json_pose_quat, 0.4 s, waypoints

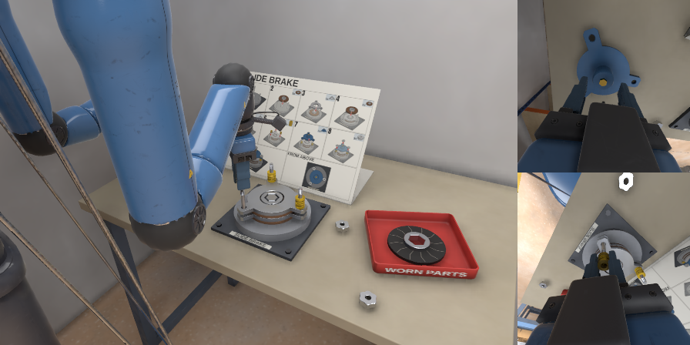R 368 -85 140, 0 0 -100, 55 83 1, 20. L 422 282 68, 0 -1 -100, 20 -98 1, 58. Base. Camera -140 -574 586, 65 56 -52, 63 -77 -4
{"right": {"position": [0.368, -0.085, 0.140], "rotation": [0.002, 0.289, 0.957, 0.002], "gripper": 0.020}, "left": {"position": [0.422, 0.282, 0.068], "rotation": [0.003, 0.995, 0.099, 0.000], "gripper": 0.058}, "base": [0.000, 0.000, 0.000]}

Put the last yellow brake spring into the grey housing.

{"right": {"position": [0.368, -0.086, 0.132], "gripper": 0.000}, "left": {"position": [0.422, 0.282, 0.069]}}
